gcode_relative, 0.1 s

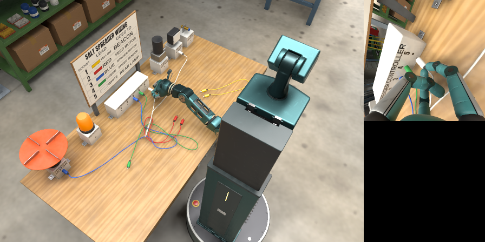R 133 638 46, 0 72 -69, -1 -69 -72, 17, tips 0 30 106, 11 6 152, -7 4 150. Base. Camera -668 -98 1320, 47 32 -83, 57 -82 0

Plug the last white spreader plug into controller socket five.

G91 G1 X-0.6 Y3.6 Z-0.5 A0.0 B0.0 C0.0 S1.6
